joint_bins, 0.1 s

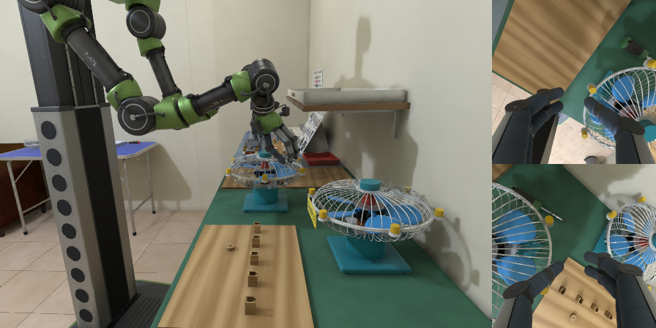R joints -9 28 84 29 -111 51, 670 -86 206, 46 4 -89, 70 -63 33, 29, tips 0 -24 145, 12 23 147, -12 23 146. L joints 7 10 112 33 -97 135, 536 215 218, 0 0 -100, 64 -77 0, 29, tips 0 24 146, 12 -23 147, -12 -23 147. Torso joints 713. Base. Camera 764 -911 407, -24 94 -25, 97 24 -3

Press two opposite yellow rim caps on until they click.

131 126 132 137 131 155 60 128 128 128 128 128 128 128 128 128 127 128 127 127 130 128 61 128 128 128 128 128 128 128 128 128 128 128 128 128
